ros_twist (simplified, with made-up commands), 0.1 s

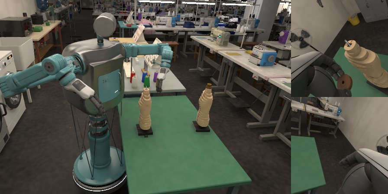R 418 -401 423, 0 31 -95, 100 0 0, 96, tips 15 -11 123, 21 103 125, 4 104 125. L 417 166 302, 0 0 -100, -36 93 0, 32, tips 16 -25 124, 23 -73 125, 6 -71 125. Base. Camera 1009 -907 866, -48 75 -46, 83 56 4

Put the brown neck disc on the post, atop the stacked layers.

right_twist: {linear: {x: 0.000, y: 0.000, z: 0.000}, angular: {x: 0.00, y: 0.00, z: 0.00}}
right_gripper: {position: 0.096}
right_thumb: {thumb_x: 0.000, thumb_y: 0.000, thumb_z: 0.000}
right_index: {index_x: 0.000, index_y: 0.000, index_z: 0.000}
right_middle: {middle_x: 0.000, middle_y: 0.000, middle_z: 0.000}
left_twist: {linear: {x: -0.004, y: -0.142, z: 0.130}, angular: {x: 0.00, y: 0.00, z: 0.00}}
left_gripper: {position: 0.017}
left_thumb: {thumb_x: 0.000, thumb_y: 0.000, thumb_z: 0.000}
left_index: {index_x: 0.000, index_y: 0.000, index_z: 0.000}
left_middle: {middle_x: 0.000, middle_y: 0.000, middle_z: 0.000}
cmd_vel: {linear: {x: 0.000, y: 0.000}, angular: {z: 0.00}}
